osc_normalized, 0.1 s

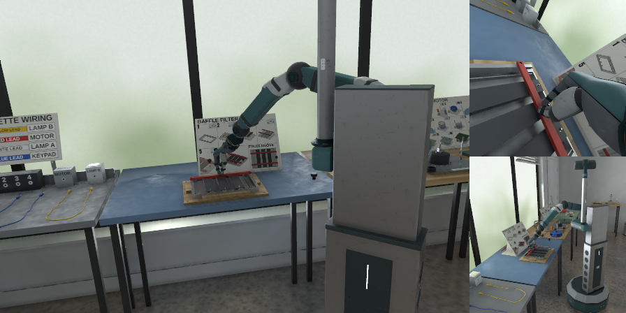R 93 728 64, -10 2 -99, 21 98 0, 0, tips 15 37 124, 16 56 126, 6 43 74. Base. Camera -1120 -234 573, 78 56 -27, 57 -82 -6

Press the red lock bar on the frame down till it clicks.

[-0.003, 0.000, -0.020, 0.003, 0.000, 0.000, 0.99, 0.000, 0.000, 0.000, 0.000, 0.000, 0.000, 0.000, 0.000, 0.000, 0.000, 0.000, 0.000]
